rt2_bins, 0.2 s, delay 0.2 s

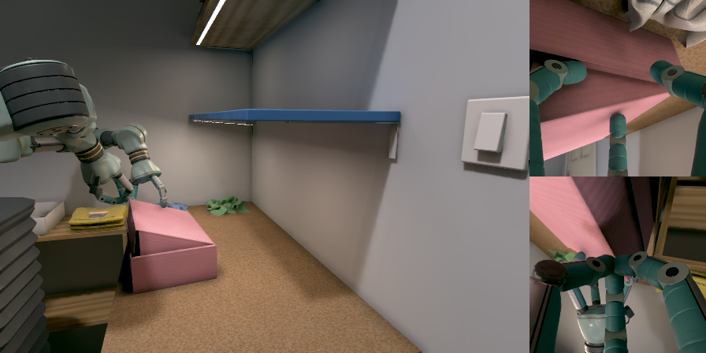R 413 137 175, 30 49 -82, -86 51 -1, 0, tips 0 -10 143, 5 0 142, -5 0 142. L 488 274 112, 31 -30 -90, 45 88 -14, 64, tips 0 41 147, 34 -20 146, -34 -20 146. Base. Camera 584 -784 385, 23 96 -17, 97 -23 1

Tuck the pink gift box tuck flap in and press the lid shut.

0 132 127 128 126 130 130 252 128 122 131 135 132 133 121 132 133 128 128 128 128 128 128 129 128 128 128 129 128 128 128 128 128 128 128 128
